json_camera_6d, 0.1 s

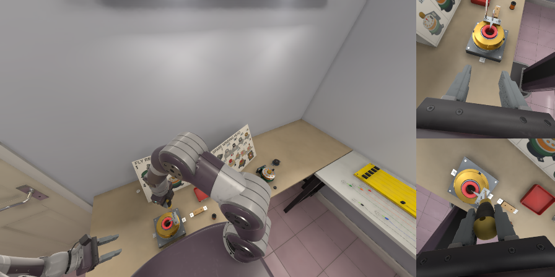R -199 305 674, -1 73 69, 33 -65 69, 32. L -392 454 590, 55 23 80, 56 61 -56, 50. Base. Camera 941, 0 -73 -69
{"right": {"position": [-0.199, 0.305, 0.674], "rotation": [-0.944, -0.233, 0.233, 0.330, -0.648, 0.687], "gripper": 0.032}, "left": {"position": [-0.392, 0.454, 0.590], "rotation": [0.616, -0.761, -0.206, 0.560, 0.606, -0.565], "gripper": 0.050}, "base": [0.000, 0.000, 0.000]}

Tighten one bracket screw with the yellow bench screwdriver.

{"right": {"position": [-0.199, 0.300, 0.669], "rotation": [-0.978, -0.150, 0.145, 0.208, -0.674, 0.708], "gripper": 0.000}, "left": {"position": [-0.392, 0.453, 0.591], "rotation": [0.616, -0.761, -0.205, 0.560, 0.606, -0.565], "gripper": 0.050}, "base": [0.000, 0.000, 0.000]}
